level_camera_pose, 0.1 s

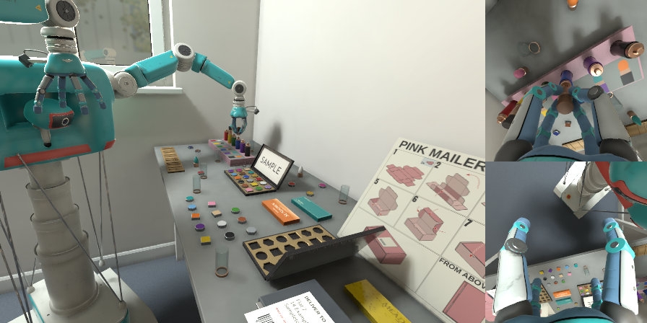R -430 95 651, 0 100 0, 63 0 78, 126, tips 0 -73 123, 72 0 123, 0 72 123, -72 0 123. L -10 275 1258, 1 100 4, 59 3 -81, 15, tips 0 14 122, 15 0 123, 0 -15 123, -13 0 121. Base. Camera 402, 1 33 94, 100 -4 0
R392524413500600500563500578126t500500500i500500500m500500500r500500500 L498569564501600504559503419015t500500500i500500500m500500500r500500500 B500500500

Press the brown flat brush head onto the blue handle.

L497570564505600501559498419000t500483490i472500482m500528482r524500484
